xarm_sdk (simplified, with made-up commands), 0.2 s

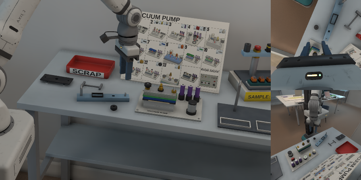R 422 -387 150, 0 -1 -100, 87 48 0, 40. Base. Camera -1063 -479 863, 89 3 -46, 7 -99 7
arm.set_servo_cartesian([422.5, -387.1, 150.5, 180.0, 0.4, 119.0])
arm.set_gripper_position(310)
base.move(0.0, 0.0, 0.0)

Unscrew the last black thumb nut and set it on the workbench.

arm.set_servo_cartesian([428.1, -402.5, 151.3, 180.0, 0.4, 91.5])
